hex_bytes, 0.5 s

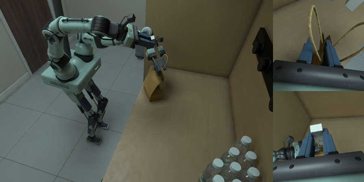R 63 391 730, 91 39 16, 9 19 -98, 22. L 139 601 821, 35 54 -76, -92 4 -39, 28. Camera 801, 0 68 73, 100 0 0

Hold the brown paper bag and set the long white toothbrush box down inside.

7AF68683A7C77B17E9D1980682980A800800800FF3
